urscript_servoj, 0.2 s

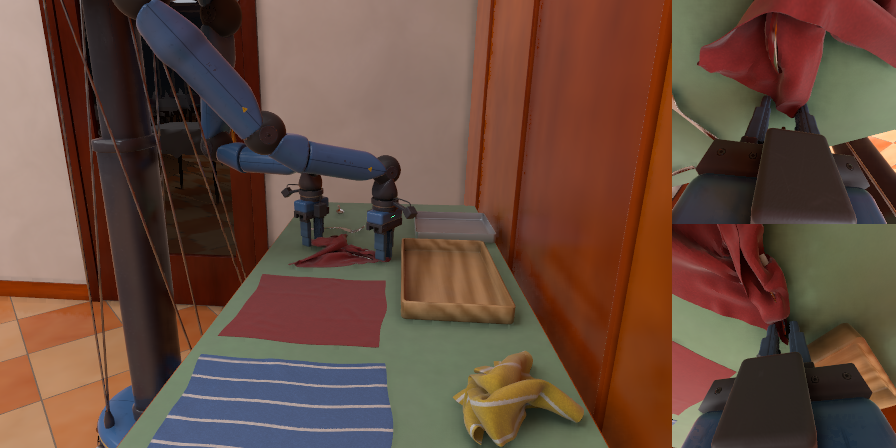R joints -28 33 45 0 -77 -121, 548 30 18, 0 0 -100, 52 85 0, 18. L joints -17 -14 104 0 -90 -18, 337 137 13, 1 0 -100, -58 -82 -1, 37. Torso joints 728. Base. Camera 597 -1183 468, -14 95 -29, 99 14 -1
servoj([-0.4831, 0.5717, 0.7776, 0.0014, -1.3498, -2.1104]) # right
rq_move(206) # right
servoj([-0.3006, -0.2392, 1.8172, -0.0060, -1.5741, -0.3148]) # left
rq_move(154) # left
set_torso([0.728])
set_base([0.000, 0.000, 0.0000])

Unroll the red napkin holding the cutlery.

servoj([-0.3007, -0.2390, 1.8158, -0.0045, -1.5748, -0.3153]) # left
set_base([0.000, 0.000, 0.0003])
